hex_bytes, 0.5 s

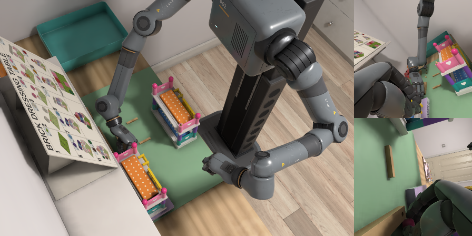R -124 1386 618, -14 77 -62, 89 -18 -41, 10, tips 17 33 123, 25 61 125, 6 58 124, -13 40 63. L 188 1164 490, -27 94 21, 74 34 -58, 0, tips 17 -42 124, 24 -54 124, 6 -50 124, -13 -41 61. Base. Camera 1415, 5 86 50, 100 -6 0

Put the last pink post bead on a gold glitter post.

72598455473A83C700FFF8008008008007F67F48008008007FF8007DD800800800800800800FFF800800800800800800800800800800800800800800800
